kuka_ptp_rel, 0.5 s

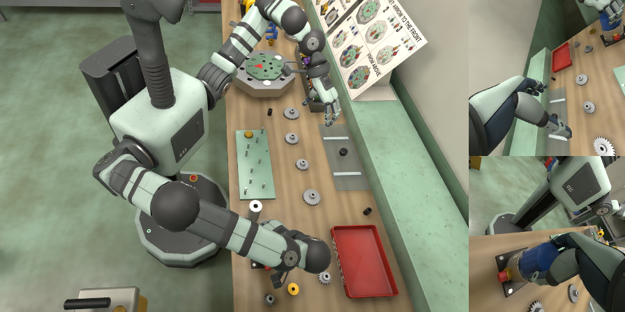R joints 128 9 22 71 -17 -91 -124, 484 -119 99, 0 0 -100, -90 43 0, 51, tips 12 6 104, 18 70 105, 3 70 105, -11 63 102. L joints 169 58 51 118 68 -26 -47, 421 254 244, 0 -2 -100, -94 34 -1, 81, tips 13 10 103, 18 -89 104, 3 -89 105, -11 -90 102. Torso joints 587. Base. Camera 504 -369 845, -28 49 -83, 84 54 4

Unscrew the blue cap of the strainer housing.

R: PTP_REL {A1 -0.67, A2 -12.56, A3 -10.44, A4 -5.92, A5 -14.68, A6 -9.44, A7 -20.84}
R: GRIP(54.1)
R: SET_thumb({thumb_x 0.1, thumb_y -32.9, thumb_z 5.9})
R: SET_index({index_x 2.1, index_y 20.8, index_z 2.8})
R: SET_middle({middle_x -0.7, middle_y 15.2, middle_z 2.7})
R: SET_ring({ring_x -0.6, ring_y 5.6, ring_z 0.8})
L: PTP_REL {A1 -0.10, A2 -0.13, A3 0.05, A4 0.04, A5 -0.08, A6 0.04, A7 0.15}
